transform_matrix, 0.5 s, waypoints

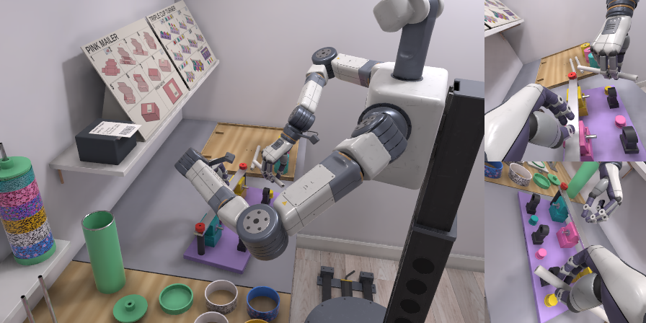R 403 -9 122, 1 -1 -100, 59 81 0, 10, tips 15 34 124, 23 59 125, 6 59 126, -10 42 56, -22 42 51. L 511 160 154, -23 -29 -93, -42 89 -18, 5, tips 15 -37 124, 24 -57 125, 6 -56 126, -10 -40 66, -22 -39 60. Base. Camera 4 1099 861, 37 -78 -50, -90 -43 1
right matrix: -0.810 0.586 0.011 0.403 0.586 0.810 -0.006 -0.009 -0.012 0.001 -1.000 0.122; gripper: 0.010; thumb: 0.015 0.034 0.124; index: 0.023 0.059 0.125; middle: 0.006 0.059 0.126; ring: -0.010 0.042 0.056; little: -0.022 0.042 0.051
left matrix: -0.878 -0.417 -0.233 0.511 -0.346 0.892 -0.292 0.160 0.330 -0.176 -0.928 0.154; gripper: 0.005; thumb: 0.015 -0.037 0.124; index: 0.024 -0.057 0.125; middle: 0.006 -0.056 0.126; ring: -0.010 -0.040 0.066; little: -0.022 -0.039 0.060
base: 0.000 0.000 0.000

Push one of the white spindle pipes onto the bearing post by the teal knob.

right matrix: -0.974 0.225 0.016 0.305 0.225 0.974 -0.001 0.126 -0.016 0.002 -1.000 0.126; gripper: 0.000; thumb: 0.017 0.053 0.117; index: 0.022 0.049 0.122; middle: 0.006 0.049 0.121; little: -0.021 0.041 0.052
left matrix: -0.878 -0.415 -0.238 0.511 -0.343 0.893 -0.292 0.155 0.334 -0.175 -0.926 0.119; middle: 0.006 -0.056 0.125; ring: -0.010 -0.041 0.066; little: -0.021 -0.039 0.060
